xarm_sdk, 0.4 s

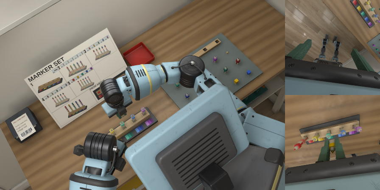R 590 -202 162, 0 0 -100, -49 -87 0, 15. L 423 54 423, 0 0 -100, 0 -100 0, 110. Base. Camera 92 228 1481, 30 -36 -88, -89 -43 -13
right.set_servo_cartesian([590.1, -202.1, 162.3, 179.8, -0.1, -29.7])
right.set_gripper_position(113)
left.set_servo_cartesian([422.6, 54.0, 422.9, -179.9, -0.1, 0.0])
left.set_gripper_position(850)
base.move(0.0, 0.0, 0.0)

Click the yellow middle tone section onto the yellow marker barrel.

right.set_servo_cartesian([620.5, -143.2, 141.7, 180.3, -0.1, -29.7])
right.set_gripper_position(0)
left.set_servo_cartesian([422.7, 54.1, 423.1, -180.0, -0.1, 0.0])
